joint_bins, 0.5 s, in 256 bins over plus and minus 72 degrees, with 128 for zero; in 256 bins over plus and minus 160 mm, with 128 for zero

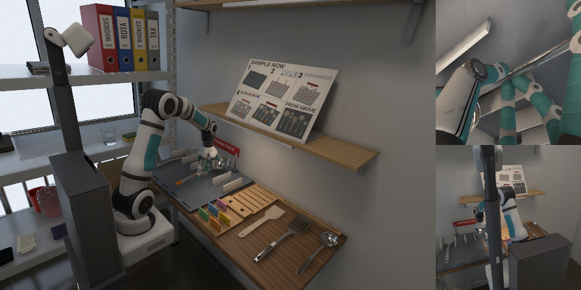R joints -20 19 104 -1 55 -69, 552 173 79, 3 0 -100, 2 100 0, 9, tips 0 -12 147, 89 -29 145, 8 10 146, -8 10 146, -89 -29 145. Torso joints 609. Base. Camera -200 -707 748, 62 67 -41, 75 -66 6

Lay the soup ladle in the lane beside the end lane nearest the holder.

128 128 128 128 128 127 0 128 128 128 128 128 128 128 128 128 128 128 128 128 128 128 128 128 128 128
